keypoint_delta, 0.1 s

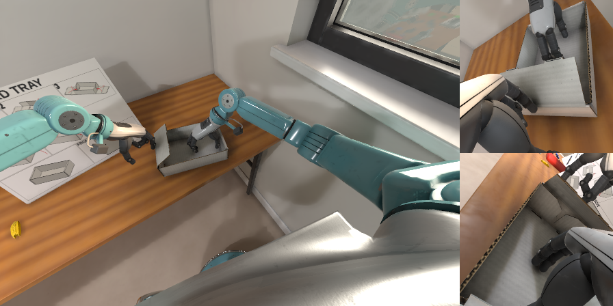R -93 510 384, -1 100 0, -98 -1 -20, 65, tips 16 5 124, 21 85 125, 5 85 125. L -286 442 307, -5 99 -16, -52 -16 -84, 41, tips 15 -10 124, 15 -89 125, 6 -43 74. Base. Camera 527, 0 82 57, 100 0 0

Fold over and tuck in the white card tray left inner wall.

R502516500498499498507500500t499502500i500502500m500501501 L506497505491500512486499488t501491500i501511501m500500499 B500500500
